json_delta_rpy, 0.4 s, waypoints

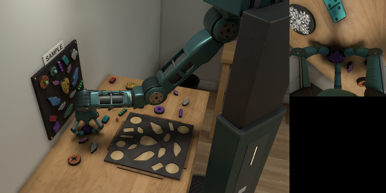R 357 433 4, 4 4 -100, -94 34 -3, 44, tips 0 -34 138, 23 13 135, -27 15 137. Base. Camera -559 722 906, 67 -43 -61, -54 -84 0

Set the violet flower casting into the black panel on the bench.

{"arm": {"position": {"x": -1.9, "y": -1.1, "z": -1.1}, "rotation": {"roll": -0.2, "pitch": 0.1, "yaw": 0.0}, "grip": 0.20, "thumb": {"thumb_x": 0.0, "thumb_y": 6.0, "thumb_z": -2.0}, "index": {"index_x": -3.0, "index_y": -2.0, "index_z": 0.0}, "middle": {"middle_x": 5.0, "middle_y": -4.0, "middle_z": -1.0}}, "base": {"forward": 0.2, "left": 0.0, "turn_left": 0.0}}
